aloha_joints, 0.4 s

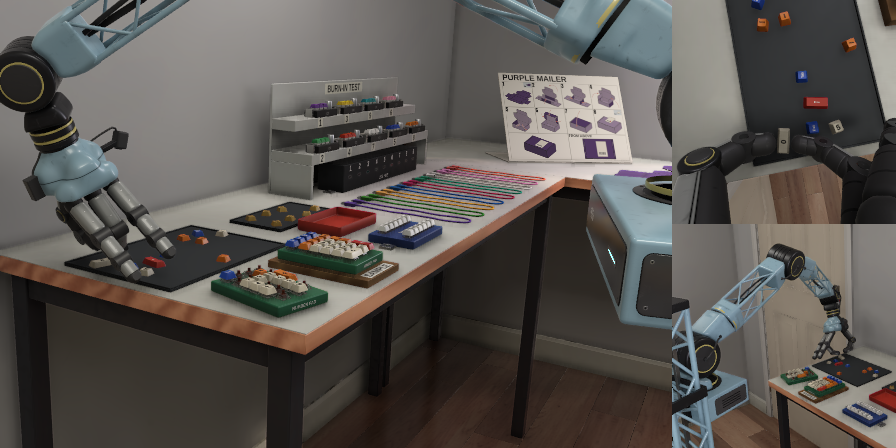R joints 7 59 17 69 -36 71 -130, 853 -65 24, -18 -34 -93, -87 49 -1, 18, tips 0 -22 158, 30 125 157, 0 19 160, -30 125 157. Torso joints 454. Camera 286 900 340, 21 -95 -24, -97 -23 4
[0.129, 1.031, 0.302, 1.196, -0.630, 1.232, -2.266, 0.12, 0.000, -0.022, 0.158, 0.030, 0.125, 0.157, 0.000, 0.019, 0.160, -0.030, 0.125, 0.157, 0.454]

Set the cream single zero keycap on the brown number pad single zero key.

[0.128, 1.035, 0.301, 1.195, -0.630, 1.228, -2.263, 0.12, 0.000, -0.022, 0.158, 0.030, 0.125, 0.156, 0.000, 0.019, 0.160, -0.030, 0.125, 0.157, 0.454]
